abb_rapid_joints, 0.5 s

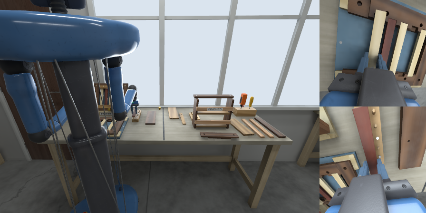R joints 40 -4 118 0 -113 -8, 326 -420 83, 1 -1 -100, -52 -85 0, 27. L joints -35 -8 114 8 -86 6, 372 -29 57, 20 -31 -93, -52 -84 17, 27. Torso joints 750. Base. Camera -844 13 648, 79 -48 -38, -52 -85 0
T_ROB_R: MoveAbsJ [39.8,-3.9,118.1,0.0,-113.3,-8.1], vmax, fine, tool0;
T_ROB_R: g_MoveTo 26.8;
T_ROB_L: MoveAbsJ [-35.2,-7.7,114.1,8.1,-86.2,5.7], vmax, fine, tool0;
T_ROB_L: g_MoveTo 26.8;
Set_torso [750.5];
Set_base [0.0,0.0,0.0];

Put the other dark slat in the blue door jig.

T_ROB_R: MoveAbsJ [39.8,-3.9,118.1,0.0,-113.3,-8.2], vmax, fine, tool0;
T_ROB_R: g_MoveTo 0.0;
T_ROB_L: MoveAbsJ [-34.6,-8.3,113.5,8.8,-84.8,5.1], vmax, fine, tool0;
T_ROB_L: g_MoveTo 0.0;
Set_base [-0.1,0.1,0.0];
